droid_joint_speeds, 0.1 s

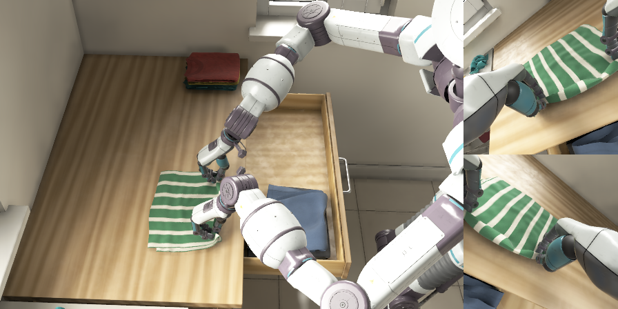R joints 87 47 -92 101 44 -62 69, 710 -180 149, -17 1 -99, 98 -3 -17, 0, tips 23 54 150, 31 70 154, 6 65 152. L joints 71 31 -69 97 34 -77 60, 720 42 148, -17 0 -99, -98 3 17, 0, tips 23 -53 151, 30 -72 154, 7 -66 152. Torso joints 496. Base. Camera 682 1061 1618, -1 -67 -74, -100 1 1

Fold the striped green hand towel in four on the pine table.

[-0.11, 0.06, 0.00, 0.19, -0.57, 0.01, 0.33, 1.00, 0.000, 0.000, 0.000, 0.000, 0.000, 0.000, 0.000, 0.000, 0.000, -0.06, 0.11, -0.13, 0.24, -0.50, 0.17, 0.29, 1.00, 0.000, 0.000, 0.000, 0.000, 0.000, 0.000, 0.000, 0.000, 0.000, -0.007, 0.000, 0.000, 0.00]
